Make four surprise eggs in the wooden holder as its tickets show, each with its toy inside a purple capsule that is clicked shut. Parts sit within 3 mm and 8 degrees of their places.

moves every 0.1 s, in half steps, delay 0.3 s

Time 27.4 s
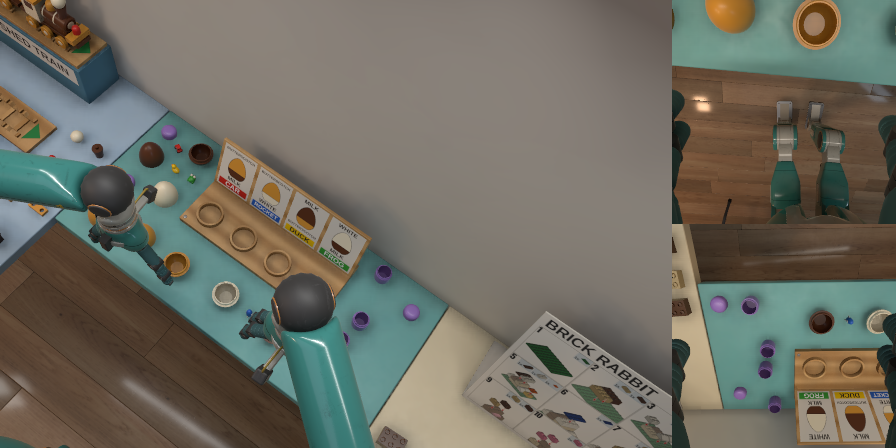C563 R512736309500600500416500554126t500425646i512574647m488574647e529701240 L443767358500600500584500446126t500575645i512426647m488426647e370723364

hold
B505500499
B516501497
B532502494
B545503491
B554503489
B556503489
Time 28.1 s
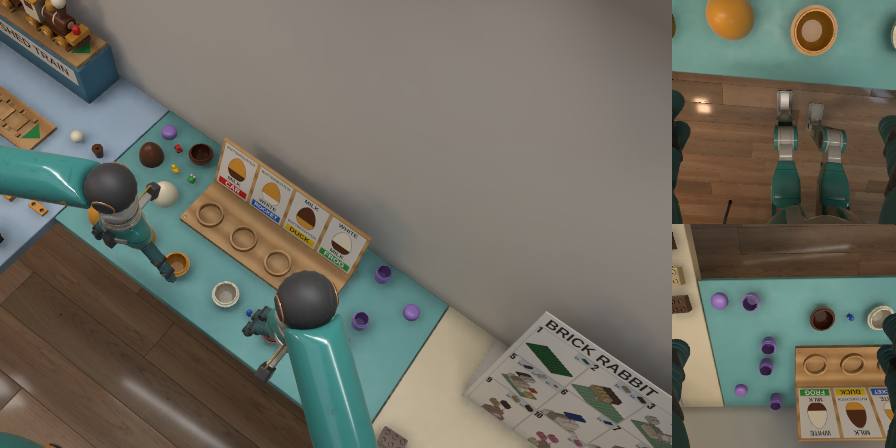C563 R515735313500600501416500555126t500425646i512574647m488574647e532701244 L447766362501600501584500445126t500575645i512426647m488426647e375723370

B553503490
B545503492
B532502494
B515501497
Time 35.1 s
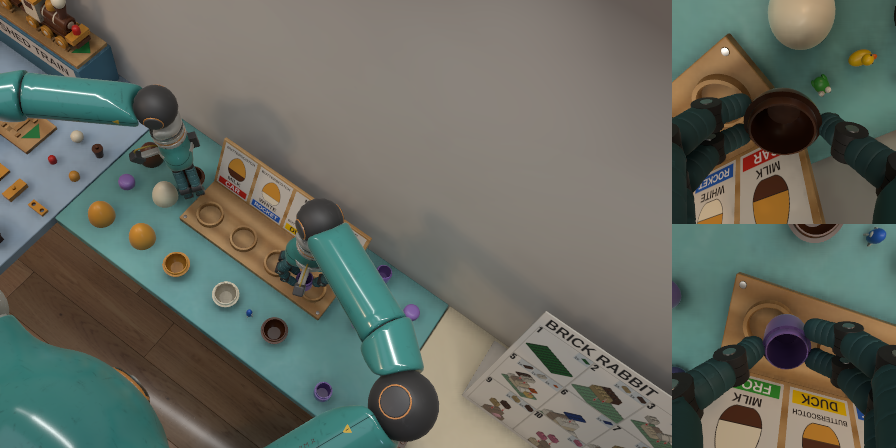C563 R519777358500600499402500522026t500479645i512521646m488522646e549713288 L463782406518598502472503596044t500531645i512471647m488470646e378726399

R475510531502494499500 L521512477
R488506513 L508508488
R495502504
hold
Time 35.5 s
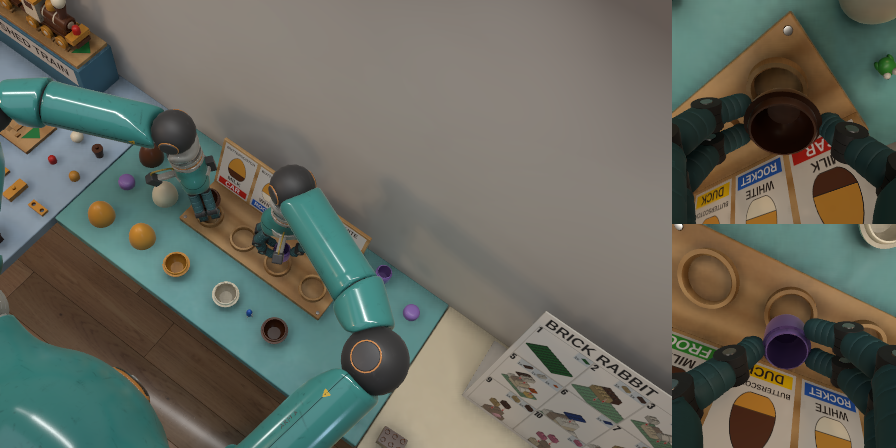C563 R508778371500600499401500512026t500479645i512521646m488522646e539714303 L472784395518598501475504597044t500531645i512471647m488470646e387725400

hold
L498518501
L497534499
L499536498
L500528500
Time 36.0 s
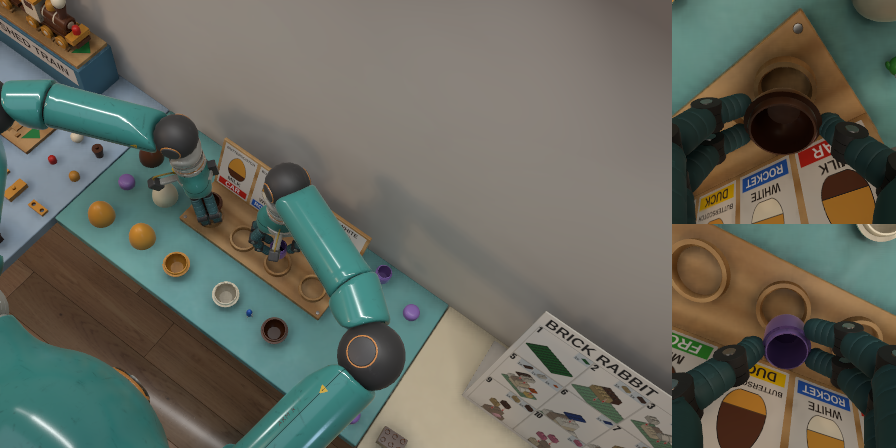C563 R507778372500600500401500512026t500479645i512521646m488522646e538714304 L472784395518598501475504597044t500531645i512471647m488470646e387725400

L500518500
L500510500
hold
hold
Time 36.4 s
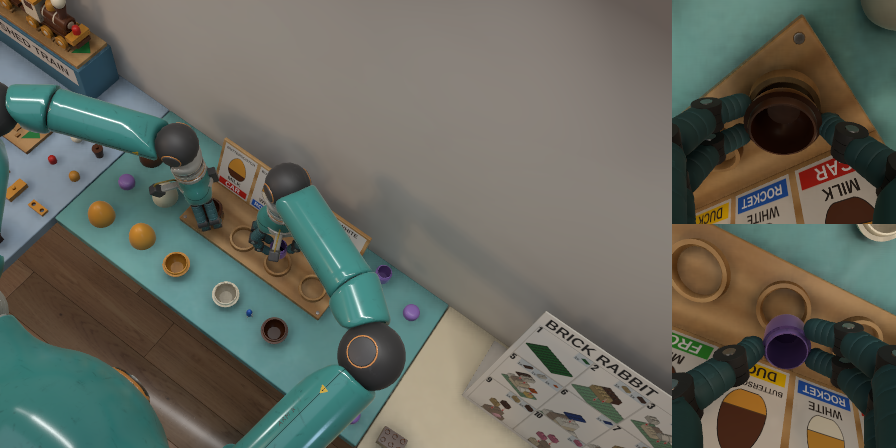C563 R507778372500600500401500512026t500479645i512521646m488522646e538714304 L472791395518598501475504597044t500531645i512471647m488470646e387728401

Lt500493498i500505499m500505499
Lt500498500i500502500m500502500
L500500500t500501500i500499500m500499500
R499500503 L500496500t500502500i500498500m500498500
R492500507 L500486500t500503500i500496500m500497500
R480498514 L498472505500502500500t500504500i500496500m500496500
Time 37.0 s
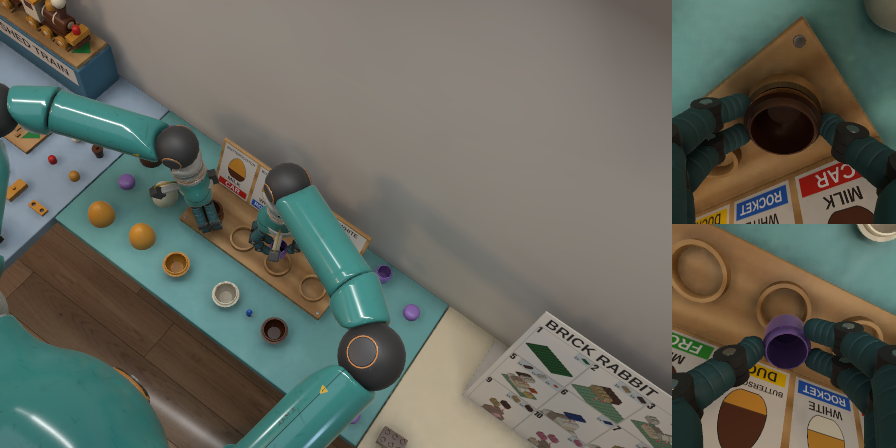C563 R507778372500600500401500512026t500479645i512521646m488522646e538714304 L472792395518598501475504597046t500532646i512470647m488469647e387728401

R461496527 L486454526499506503500t500506500i500493500m500494500
R444494538 L474446552500512506500
R434492546e441498549 L461458574500520513500e490486495
R429490552e431498551 L454476589500526517500e497494497
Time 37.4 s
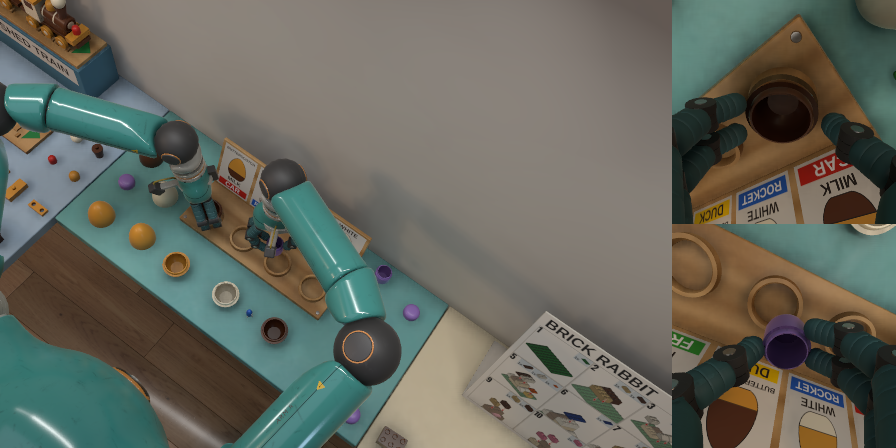C563 R503778375500600500401500512026t500479645i512521646m488522646e535715308 L471786397517598500477504597054t500536645i512465647m488465647e386726401

R428490552e427504550 L452494596502530518500e503504501
R427496550e426512549 L452508595504532516500e505512502
R429500550e425516545 L452522590503530514500e503516503
R436506545e428520537 L456532582503526509500
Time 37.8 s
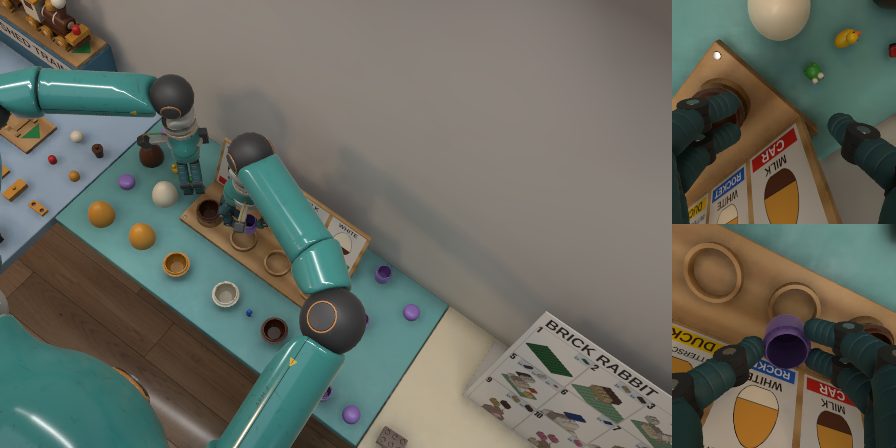C563 R490776384500600500401500512026t500479645i512521646m488522646e525715316 L463780412509600499491502600060t500539645i512462647m488462647e385725400

R453512534 L469532560503518503500
R472514521 L481524535503510501500
R488508509 L493512515
hold
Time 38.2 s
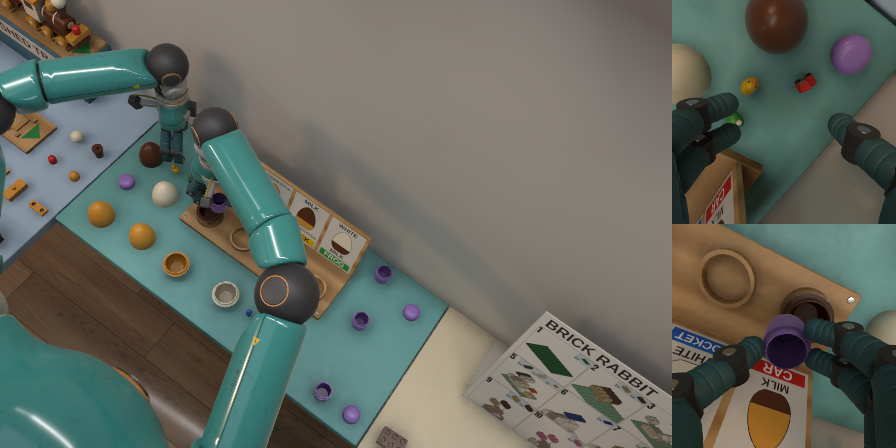C563 R475777395500600499401500512026t500479645i512521646m488522646e506719327 L453786432500600500513500599060t500539645i512462647m488462647e385729401

L500500500500500500500
hold
R500504500 L500500500
R496520495
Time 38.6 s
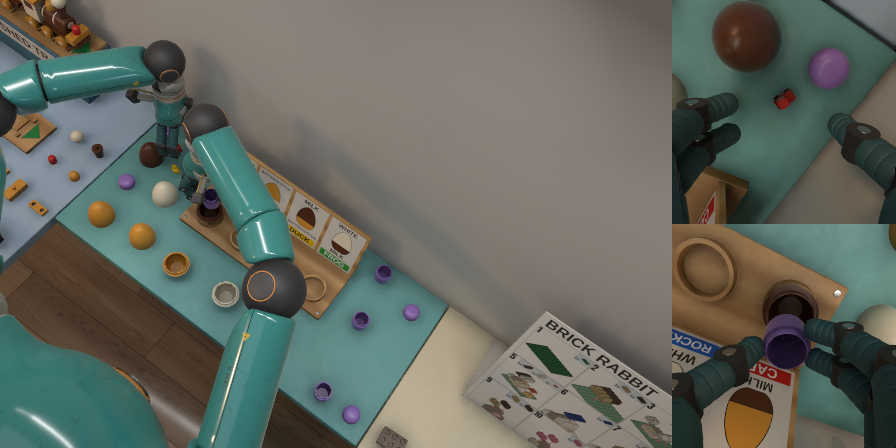C563 R473778396500600500401500512026t500479645i512521646m488522646e505721328 L452787434500600500515500599060t500539645i512462647m488462647e385730401

R491536493
R493538494
R497530499
R500520500
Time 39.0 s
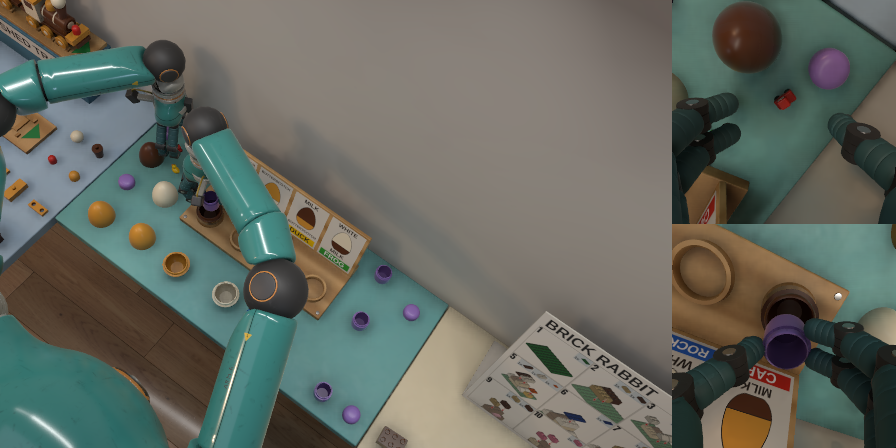C563 R473782395500600500401500512026t500479645i512521646m488522646e506722328 L452787434500600500515500599060t500539645i512462647m488462647e385730401

R500514500
R500506500
hold
hold
